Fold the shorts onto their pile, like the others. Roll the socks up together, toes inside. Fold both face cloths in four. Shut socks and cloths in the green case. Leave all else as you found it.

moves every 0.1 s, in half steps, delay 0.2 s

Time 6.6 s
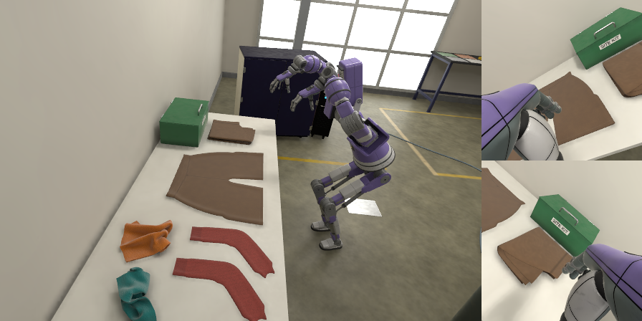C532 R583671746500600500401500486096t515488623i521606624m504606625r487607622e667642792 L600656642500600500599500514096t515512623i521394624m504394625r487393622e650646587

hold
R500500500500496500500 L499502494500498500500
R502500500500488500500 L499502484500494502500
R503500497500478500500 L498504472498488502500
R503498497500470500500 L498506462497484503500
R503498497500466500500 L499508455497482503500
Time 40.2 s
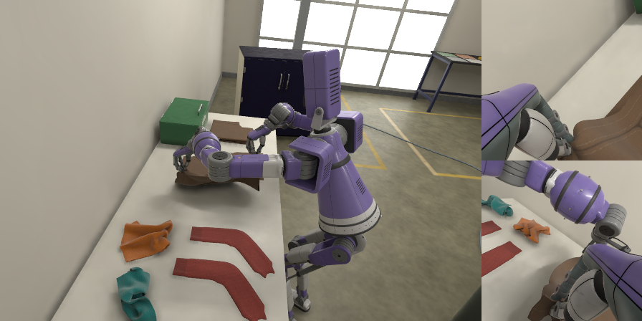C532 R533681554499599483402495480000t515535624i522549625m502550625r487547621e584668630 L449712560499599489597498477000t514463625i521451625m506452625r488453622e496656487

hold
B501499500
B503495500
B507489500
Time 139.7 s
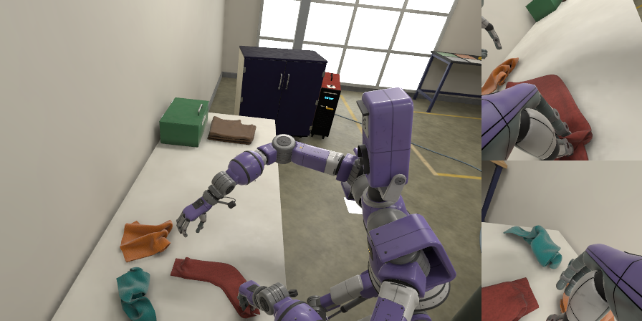C532 R476711457487599494417486446036t515521624i521572625m504572625r487572622e558650518 L532741404500600500552500415000t516463625i522449626m503450625r488453622e586677324

R550496512501462496500
R546500507501462496500
R544502503499462496500
R543504501500462498500
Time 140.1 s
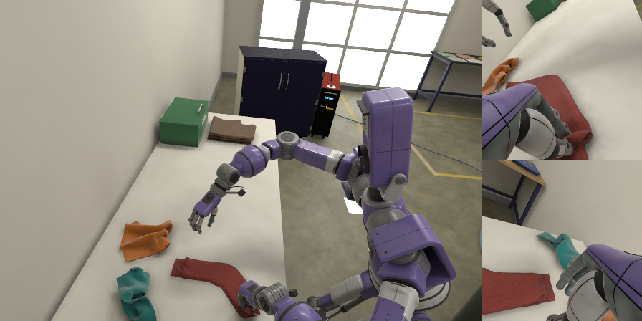C532 R487709461493600493434490425036t515521624i521572625m504572625r487572622e563651527 L532741404500600500552500415000t516463625i522449626m503450625r488453622e586677324

R543506501500462498500
R542506497500462498500e506510507
R542510495500460500500
R541512493500462500500
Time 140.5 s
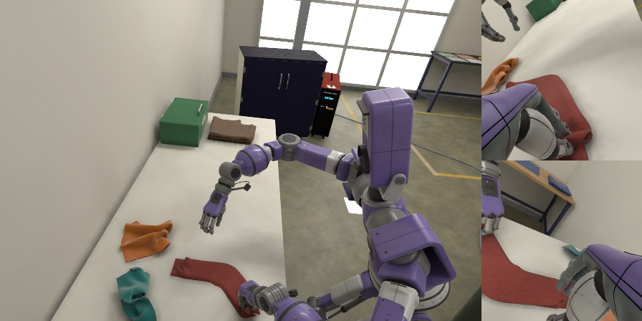C532 R496709461496600492456491410036t515521624i521572625m504572625r487572622e566655530 L532741404500600500552500415000t516463625i522449626m503450625r488453622e586677324

R541514491500462498500
R541516489502462498500
R540520485500462500500
R539522481500464500500
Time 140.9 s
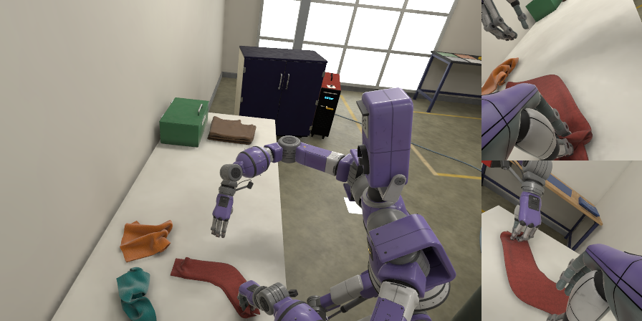C532 R505712460498600491482491402036t515521624i521572625m504572625r487572622e567658530 L532741404500600500552500415000t516463625i522449626m503450625r488453622e586678324

R537524480500466498500
R529524482502470498500e490510482
R521520485500478500500e491504486
R516514488500484500500
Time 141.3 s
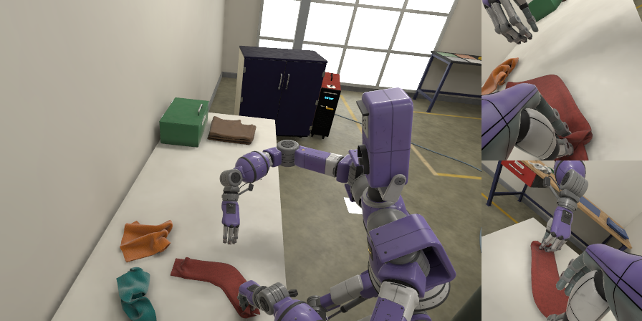C532 R514716456501600491509491401036t515521624i521572625m504572625r487572622e566662528 L532741404500600500552500415000t516463625i522449626m503450625r488453622e586678324

R509508494
hold
R500502500
hold
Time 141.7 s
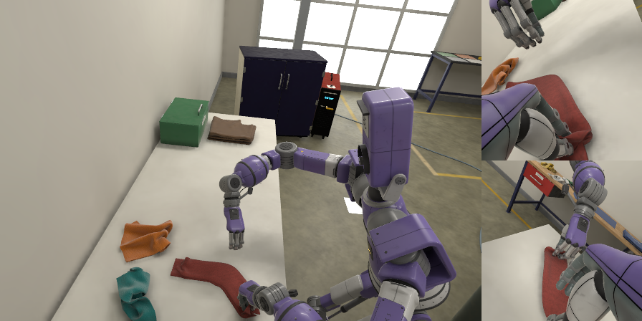C532 R517719454502600491521491403036t515521624i521572625m504572625r487572622e564663526 L532741404500600500552500415000t516463625i522449626m503450625r488453622e586677324

hold
hold
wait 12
R506500507498502500500 L500500502495500495500
R511500514496508499500 L501492504488500492500
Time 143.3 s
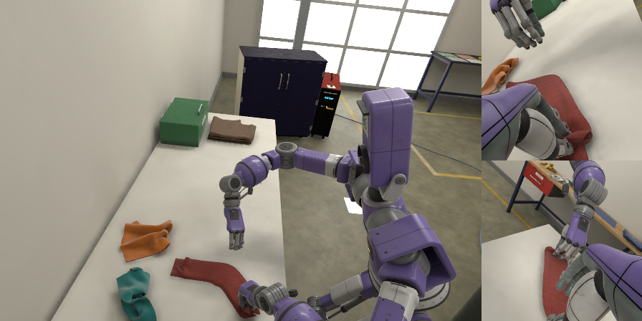C532 R517719454502600491521491403036t515521624i521572625m504572625r487572622e564663526 L532741404500600500552500415000t516463625i522449626m503450625r488453622e586677324

R515500523494512499500 L497484507481502490500
R520500526492516500500 L496476509477502487500
R522502526491516498500 L494474509474500485500i496524488
R523504524491516498500 L494478509474500485500
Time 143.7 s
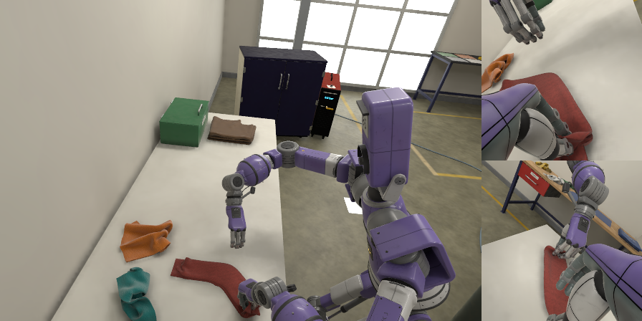C532 R519719457502599489516489402036t515521624i521572625m504572625r487572622e568663530 L532739404505600493552491415000t516463625i522448626m503450625r488453622e582677326

R523502520492518500500 L494482509474500485500
R524502517492518500500 L494486511474500485500
R526504515494518499500 L493490514474500485500
R527506513494518501500 L493490514474500485500
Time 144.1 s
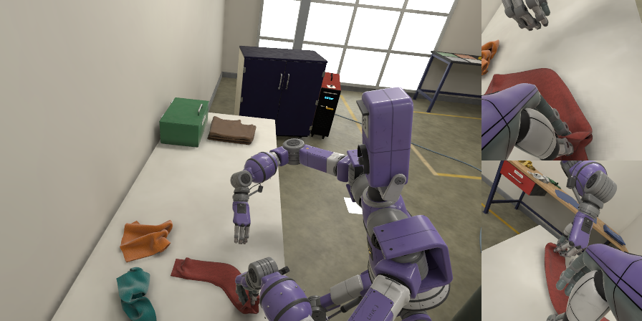C532 R524719461500599483504483402036t515521624i521572625m504572625r487572622e576664539 L531734406515596475549470418000t516462625i522448626m503450625r488453622e572676333

R527508511494518501500 L493490514474500485500
R527508513494518499500 L491492514474500485500
R527508511494518499500 L491496516474500485500
R526508509494518499500 L491496516474500485500
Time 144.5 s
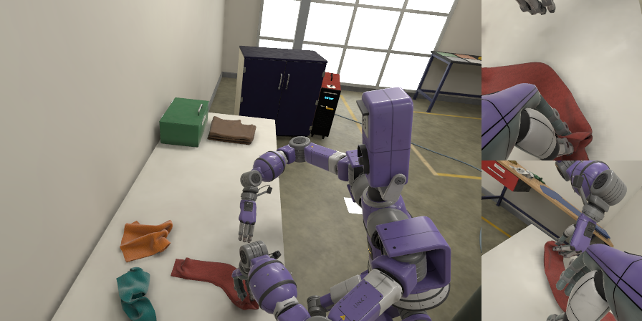C532 R529720464497598479491478403036t515521624i521572625m504572625r487572622e584665545 L530732407525587458545451426000t516462625i522448626m503450625r488453622e563675344

R526508507492518502500e535492521 L491498516474500485500
R526508507492518502500 L491500514474500485500
R524506507495518503500 L491504514475500487500
R526506507494518501500 L491506516474500485500
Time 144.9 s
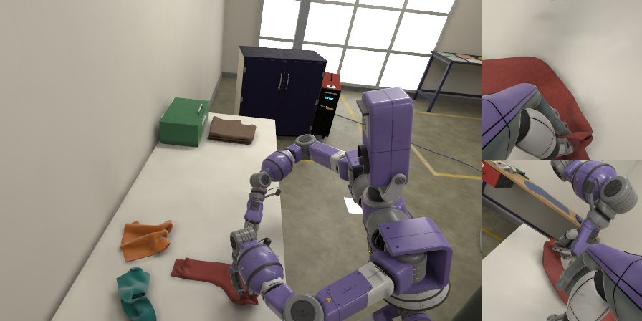C532 R534722466494597475478474406036t515521624i521572625m504572625r487572622e592664550 L529730410535575443539433436000t516462625i522448626m503450625r488453622e555674357

R526506507494518501500 L491506516476500485500
R526508505494518501500 L491506516477500487500
R523506503497516503500 L493508514477502489500
R521504504497514503500 L494510511479502488500e491490563
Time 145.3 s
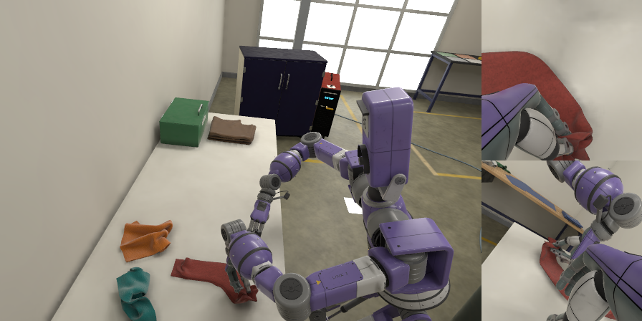C532 R539723467489595472466470411036t515521624i521572625m504572625r487572622e599663554 L527731413543559431531419450000t516462625i522448626m503450624r488453622e551673371

R515504503496510501500 L494508509484500491500e492486551
R511504502496508501500 L495506507491500494500e495488536
R506502501 L498504502495500497500
hold
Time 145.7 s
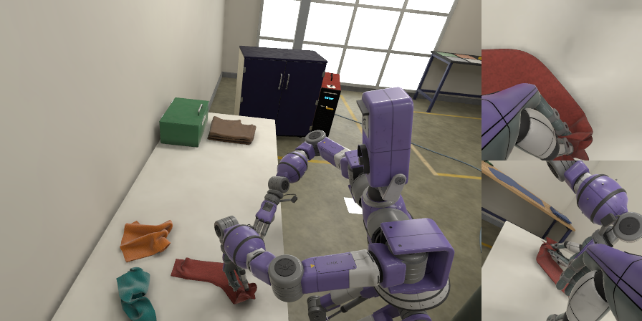C532 R543724468485594470458466416036t515521624i521572625m504572625r487572622e604661556 L526732415547545424523410462000t516462625i522448626m503450624r488453622e549672384

L500500500
hold
hold
L498502502
L495506507498500498500
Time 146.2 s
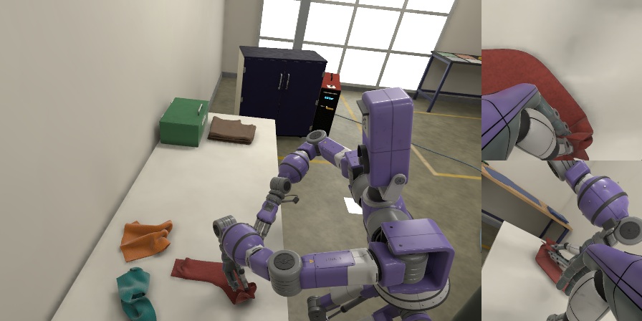C532 R544724468484594470456466417036t515521624i521572625m504572625r487572622e605661556 L526732415547542423522409464000t516462625i522448626m503450624r488453622e548671386

L494510511495500497500
L493510514495502497500
L494510511496502499500
L494510509496500499500
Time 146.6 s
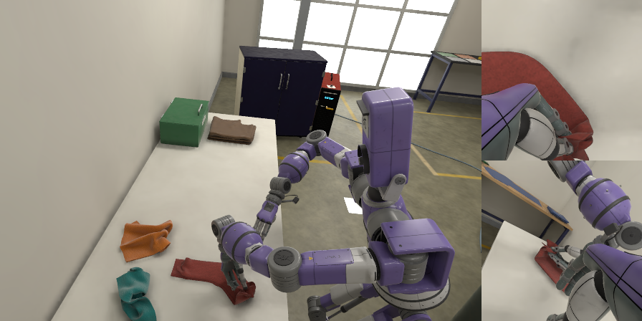C532 R544724468484594470456466417036t515521624i521572625m504572625r487572622e605661556 L524734417548540422520408466000t516462625i522448626m503450624r488453622e549672391

L496508509
L497504507
L498502502
hold
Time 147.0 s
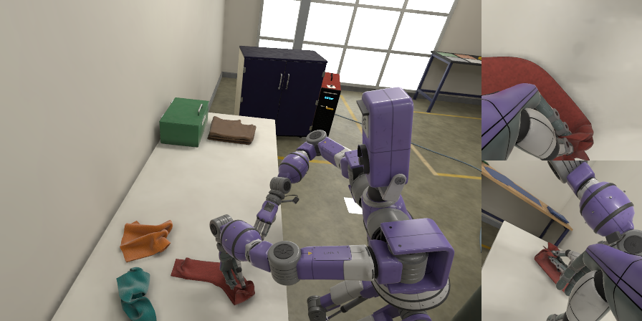C532 R544724468484594470456466417036t515521624i521572625m504572625r487572622e605661556 L524735419548538421520407468000t516462625i522448626m503450624r488453622e550673396

hold
L500498502t504464482i497521490m501507496r500498500
Lt501483492i498506496m501496499r499490501
L498496502t500506498i499489500m501485500r500485500
L498494502502500502500t500515499i500484500r500484500
L498494502t500518500i500484499m500484501r501490499
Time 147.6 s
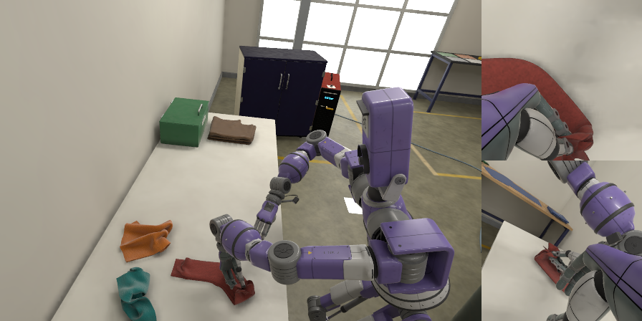C532 R544724468484594470456466417036t515521624i521572625m504572625r487572622e605661556 L523735419548538421520407468000t515461625i521447626m503449624r487449622e550673396

L498494502502500502500t500511501i500491499m500489501r500492499
Lt500503501i500498500m500491501r500495500
L498496500502500500500
L498498500502500500500t500499500i500501500
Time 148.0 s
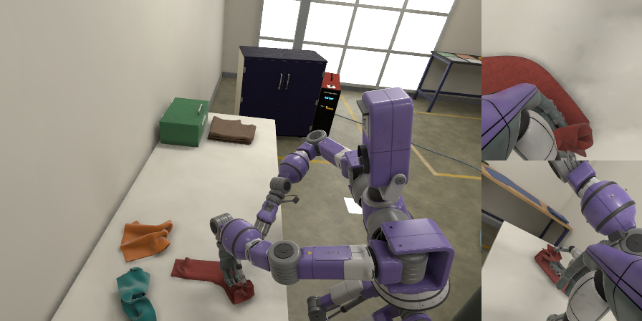C532 R544724468484594470456466417036t515521624i521572625m504572625r487572622e605661556 L523734420548540421521408466031t515476624i521430625m504431625r488433621e549672396

Lm500499501
L500500500
Lm500501500
Lm500501500
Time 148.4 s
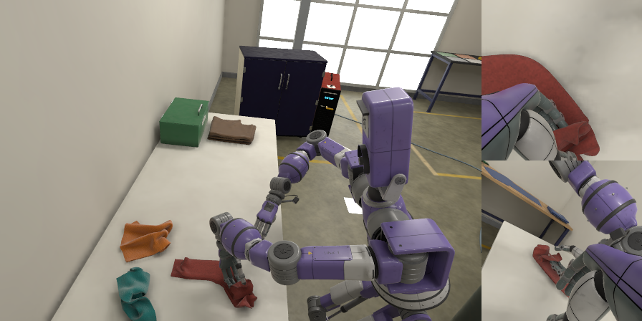C532 R544724468484594470456466417036t515521624i521572625m504572625r487572622e605661556 L523733420548541422521409465032t515476624i521431625m504427625r488430622e549672395

Lm500502500
Lm500502500
hold
Lt500501500i500499500r500499500
L495494507502500502500t500506500i500493500m500494499r500493500
L490488519507500505500t500512500i500488500m500489500r500488500
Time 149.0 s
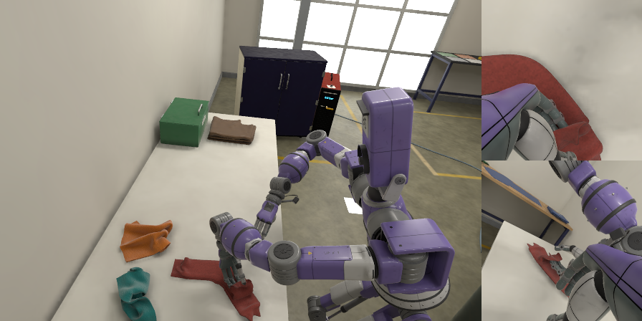C532 R544724468484594470456466417036t515521624i521572625m504572625r487572622e605661556 L523733420548540422521409465031t515476624i521431625m504430626r488430622e549672395

L483478528514500509500t500516500i500484500m500484500r500487500
L480470531521500512500t500517500i500484500m500484500r500485500
L484464522526500515500t500511500r500489500
L495464507528500517500
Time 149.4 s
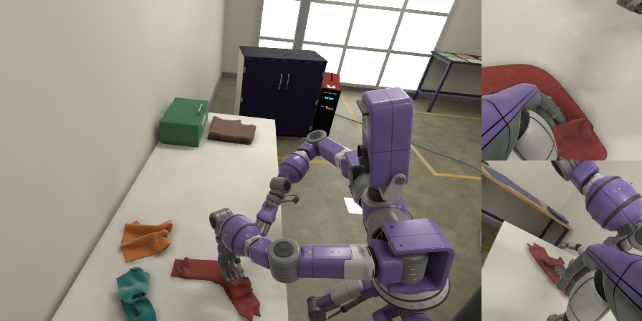C532 R544724468484594470456466417036t515521624i521572625m504572625r487572622e605661556 L520729425545550426526414457065t515493625i521413626m504413626r488414622e548669394

L503462493530500518500i500499500
L506464489530500518500
L506468489528498517500e507486417
L508474488528498515500
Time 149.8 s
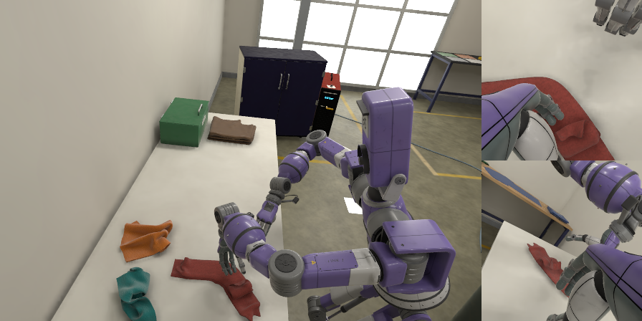C532 R544724468484594470456466417036t515521624i521572625m504572625r487572622e605661556 L519723426538568437535426442075t515498624i521408625m504408625r488408622e547667382

R500500500 L509480486528500517500
L509486484530500516500
L510492481530500516500
L512496479528500517500
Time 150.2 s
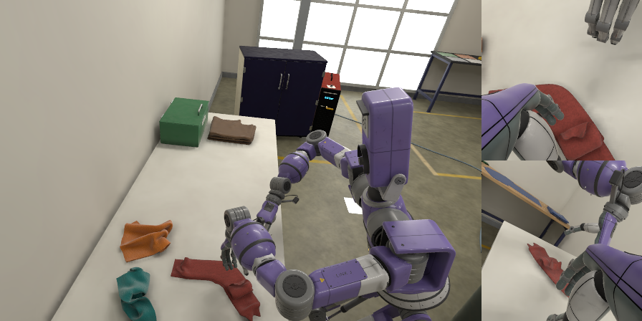C532 R544724468484594470456466417036t515521624i521572625m504572625r487572622e605661556 L520719424528583452543445429075t515498624i521408625m504408625r488408622e550665366

L515498474528500517500
L517500472530500514500
L520502467530500516500
L523502462528500517500
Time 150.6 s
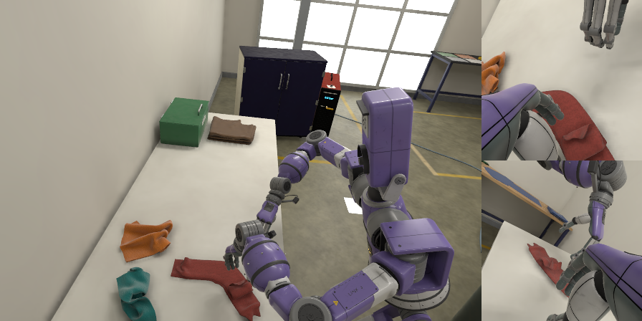C532 R544724468484594470456466417036t515521624i521572625m504572625r487572622e605661556 L523718420517594471549467419075t515498624i521408625m504408625r488408622e557668349

L523502462526500515500
L520504467523500513500
L517506472521498510500
L511504477514500507500
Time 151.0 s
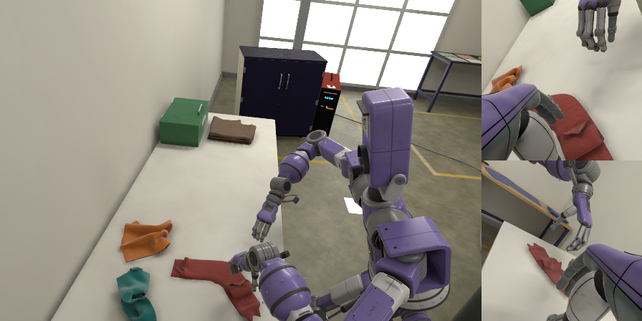C532 R544724468484594470456466417036t515521624i521572625m504572625r487572622e605661556 L527719413505599491551489415075t515498624i521408625m504408625r488408622e570671333

L507502486509500504500
hold
hold
L500500500
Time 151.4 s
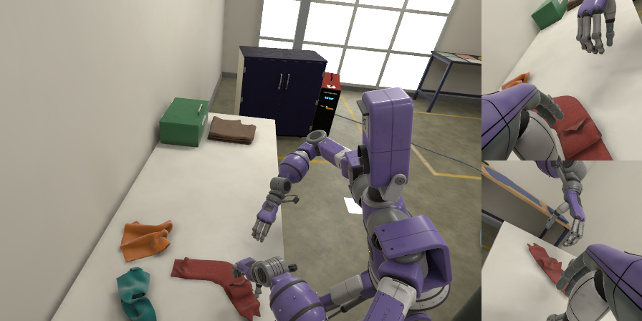C532 R544724468484594470456466417036t515521624i521572625m504572625r487572622e605661556 L529719410500600500552500415075t515498624i521408625m504408625r488408622e579671326

hold
Lt500497500i500503500m500503500r500502500
L503504495t500491500i500509500m500509500r500508500
L508508488t500488500i500512500m500512500r500511500
L513514483t500489500i500512500m500512500r500511500
L514516481t500490500i500512500m500512500r500512500
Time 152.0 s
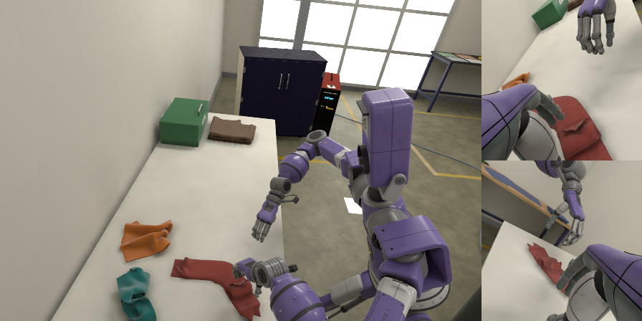C532 R544724468484594470456466417036t515521624i521572625m504572625r487572622e605661556 L529719410500600500552500415068t515495624i521412625m504412625r488411622e579671325

L514518481t500490500i500511500m500511500r500512500
L512522481t500491500i500505500m500505500r500506500
L511524483t500497500i500503500m500503500r500504500
L509526486m500501500
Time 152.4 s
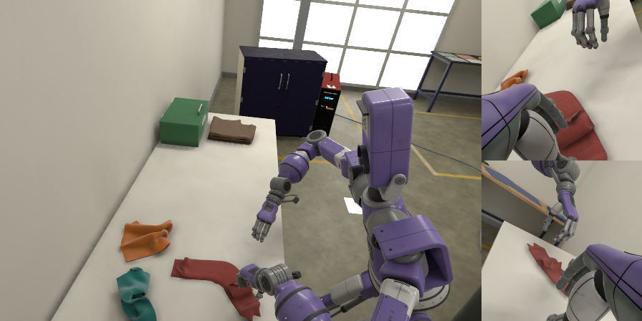C532 R544724468484594470456466417036t515521624i521572625m504572625r487572622e605661556 L532723406500600500552500415038t515481625i521428626m504428625r488427622e583671322

L506528491t500494498i500505499m500503499
L505532495t500498500i500501500m500501500
L502532498t500494499i500503499m500502500e500504500
L502532498t500501501i500498501m500499501
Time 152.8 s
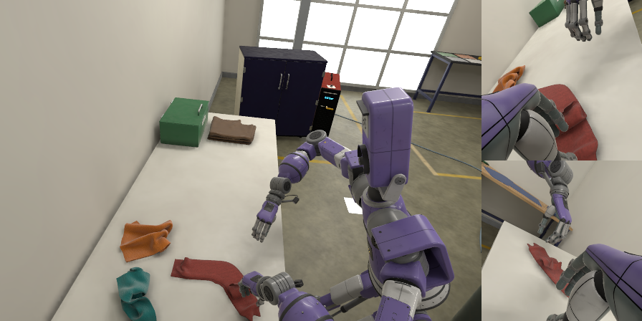C532 R544724468484594470456466417036t515521624i521572625m504572625r487572622e605661556 L534728403500600500552500415030t515476624i521432625m504431625r488430622e587671321

L500530498i500498500m500499500
L500530500
L500528500t500501500
L502524500
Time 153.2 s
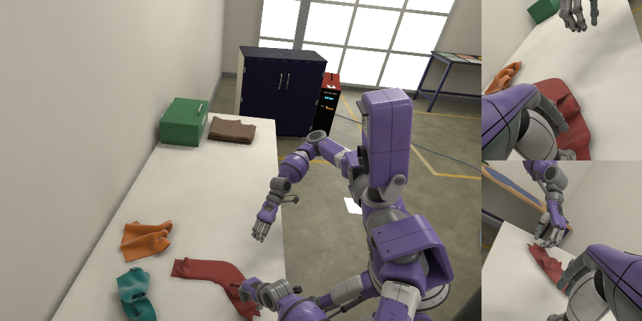C532 R544724468484594470456466417036t515521624i521572625m504572625r487572622e605662557 L534734402500600500552500415028t515474624i521432626m504431625r488431622e587673321

L500516500
L500512500
L500506500
hold
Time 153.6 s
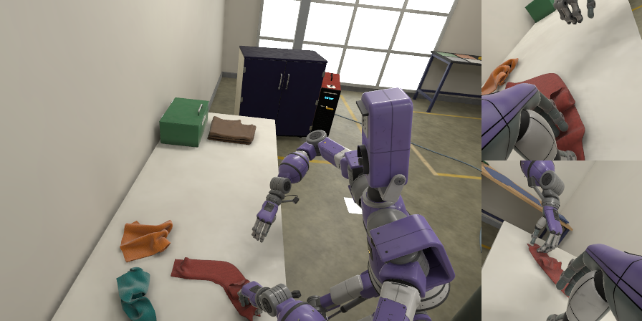C532 R544724468484594470456466417036t515521624i521572625m504572625r487572622e605661557 L534739402500600500552500415029t515475624i521431625m504431625r488431622e587675322

hold
L500500500
L500502500
L500506500
L500508500
L500508500
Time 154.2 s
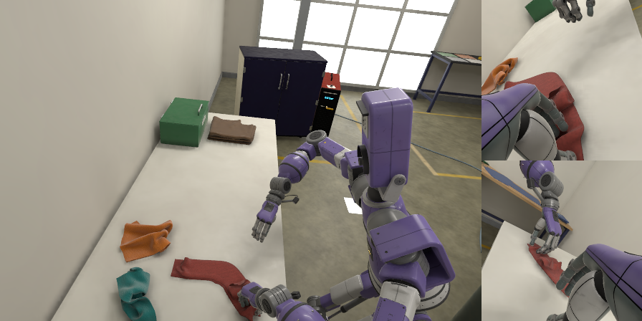C532 R544724468484594470456466417036t515521624i521572625m504572625r487572622e605661557 L534740402500600500552500415029t515475624i521431625m504431625r488431622e587675322

L500508500
hold
Li500499501
Lm500499501
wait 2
Lt500496500i500502500m500502500r500504500
L500508500t500495500i500505500m500504500r500506500
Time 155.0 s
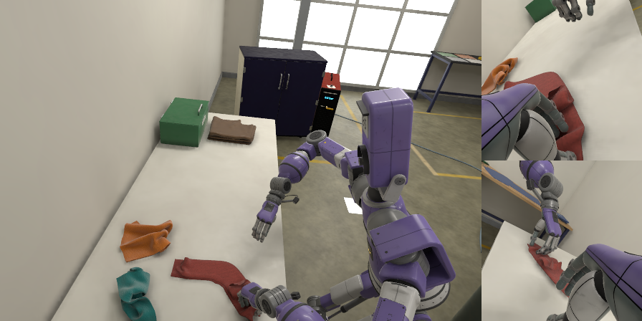C532 R544724468484594470456466417036t515521624i521572625m504572625r487572622e605662557 L534741403500600501552501415028t515475624i521433625m504432625r488431622e587676322

L498506502t500495500m500504500r500506500
L498506502t500495500i500505500m500504500r500506499
L497508505t500496500i500505500m500504500r500506499
L497508505t500496500i500505500m500504500r500506500
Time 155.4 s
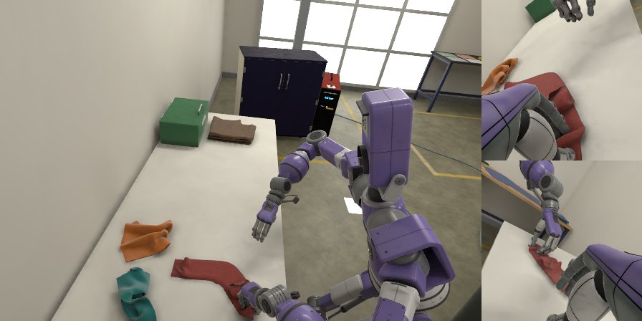C532 R544724468484594470456466417036t515521624i521572625m504572625r487572622e605662557 L533741403500600501552501415019t515471624i521437625m504436625r488437622e586676322

L497506505t500496500i500505500m500504500
L497506505t500495500i500505500m500504501r500505500
L497508505t500495500i500505500m500504501r500505500
L497508503t500495500i500505500m500504500r500505500
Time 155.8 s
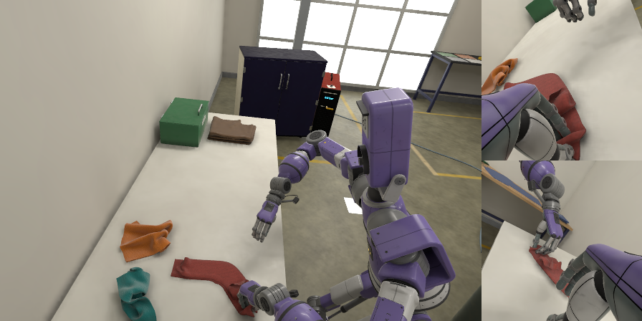C532 R544724468484594470456466417036t515521624i521572625m504572625r487572622e605662557 L533741405500600501552501415009t515466625i521443625m504442625r488443622e585677323

L498506502t500495500i500505500m500505500r500505500
Lt500494499i500505499r500505500
Lt500494499i500506498m500505500
L500508500t500496499i500504499m500505500
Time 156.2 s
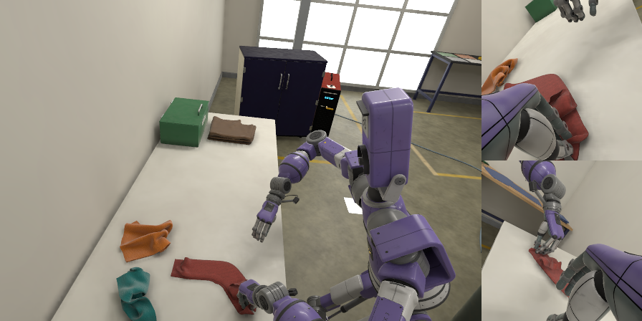C532 R544724468484594470456466417036t515521624i521572625m504572625r487572622e605661557 L532741405500600500552500415001t515463625i521448626m504447625r487450622e584677324

Lt500495499i500501500m500503500
Lt502480493i499509496m500504497
L500506498t504466485i498518492m501508495
Lt505458479i497523489m501511494
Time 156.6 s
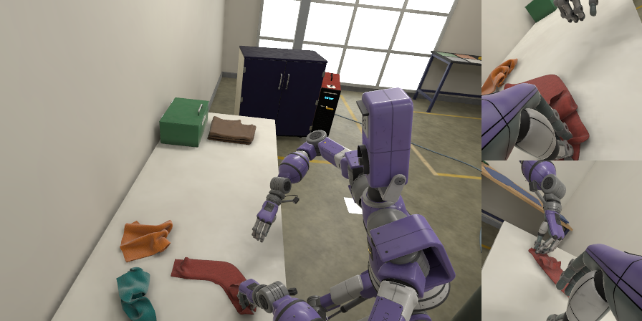C532 R544724468484594470456466417036t515521624i521572625m504572625r487572622e605661557 L532741406500600500552500415000t515464626i521449626m504450626r488453622e584677324

Lt505459479m501511494
hold
hold
L502506500
hold
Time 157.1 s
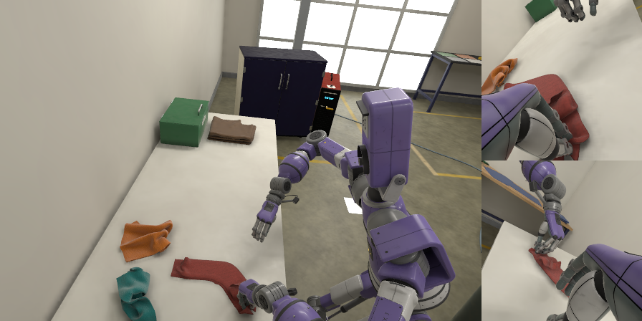C532 R544724468484594470456466417036t515521624i521572625m504572625r487572622e605662557 L532741406500600500552500415000t515462625i522449626m506449625r488453622e584677324

L500500500498500498500
L498492502493500495500
L497478505486500493500
L495466507481500490500
L496466509479500488500
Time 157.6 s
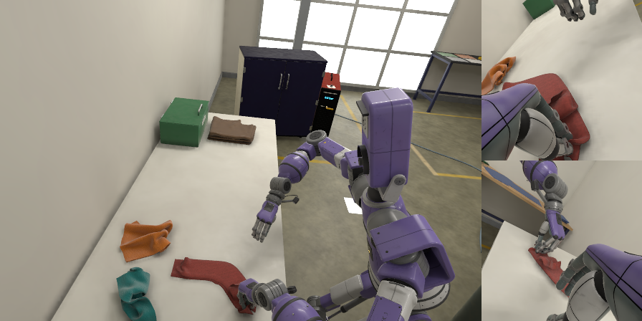C532 R544724468484594470456466417036t515521624i521572625m504572625r487572622e605662557 L532740406502600497552496415000t515462625i522449626m507449625r488453622e583677325

L494472511477500487500
L492476512476500485500
L491480514476500485500
L491486514477500487500
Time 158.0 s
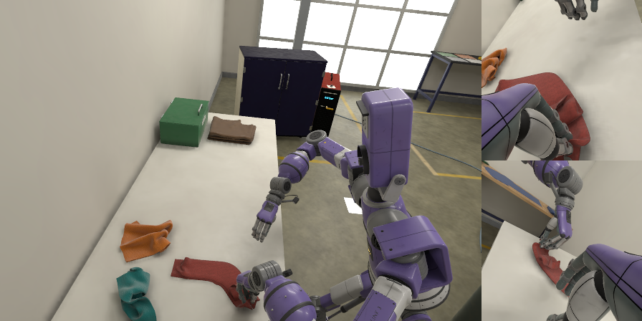C532 R544724468484594470456466417036t515521624i521572625m504572625r487572622e605661557 L531733407511598481551478417000t515462625i522449626m507449625r488453622e575675330

L491488516477500487500
L489490517474500485500
L490492519474500485500
L488494519477500487500
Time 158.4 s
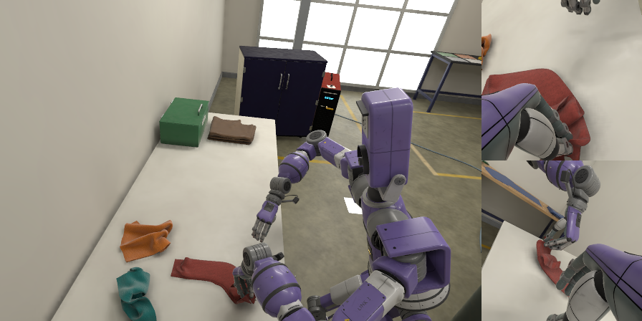C532 R544724468484594470456466417036t515521624i521572625m504572625r487572622e605661557 L530730409521591465548459422000t515462625i522449626m507449626r488453622e566674339

L490496519477500487500
L488498521477500487500
L488502521477500487500
L488504521477502487500
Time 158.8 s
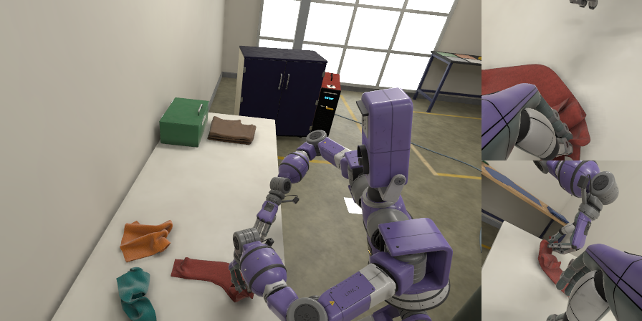C532 R544724468484594470456466417036t515521624i521572625m504572625r487572622e605661557 L528728412531581450542442431000t515462625i522449626m507449626r488453622e557672352

L488506521477502487500
L487508523477500487500
L485508526477500487500
L485510526475500487500
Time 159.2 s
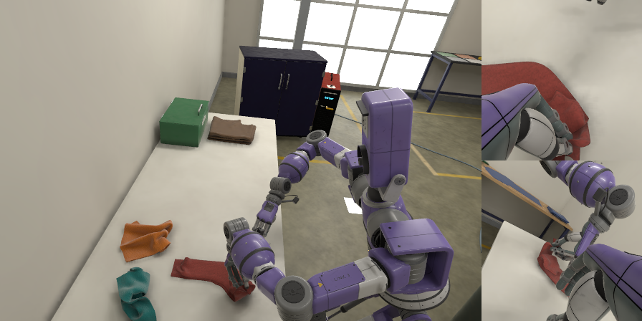C532 R544724468484594470456466417036t515521624i521572625m504572625r487572622e605661557 L525729416538568438535427442000t515461625i522449626m507449626r488453622e551672366

L485512526475500487500
L485516526479500488500
L487518523484502491500
L490518519489502494500
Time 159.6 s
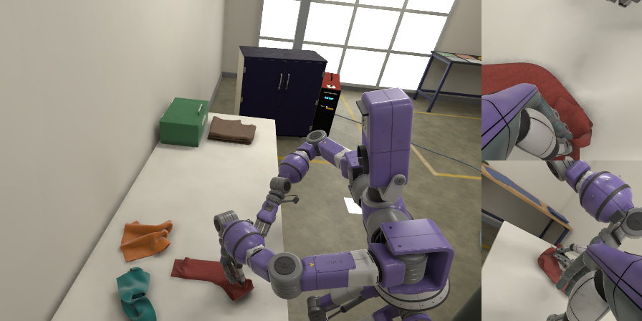C532 R544724468484594470456466417036t515521624i521572625m504572625r487572622e605661557 L522730421545552427527415455000t515461625i522449626m507449626r488453622e548671384

L493514514493500495500
L495508507496500499500
hold
hold
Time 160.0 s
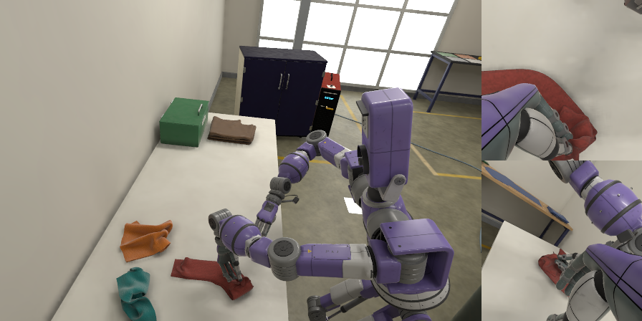C532 R544724468484594470456466417036t515521624i521572625m504572625r487572622e605661557 L521733425547544424523410462000t515461625i522449626m507449626r488453622e550672399

L498502500502500502500
L497504503505500503500
L497504507507500505500
L497504507509500504500
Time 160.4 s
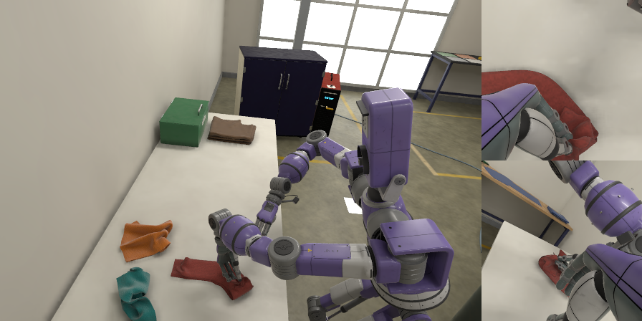C532 R544724468484594470456466417036t515521624i521572625m504572625r487572622e605661557 L520734425546545424524411462000t515461625i522449626m507449626r488453622e550673400

L497506507509500504500
L495506505507500505500
L497504505505500503500
L499502504504500501500
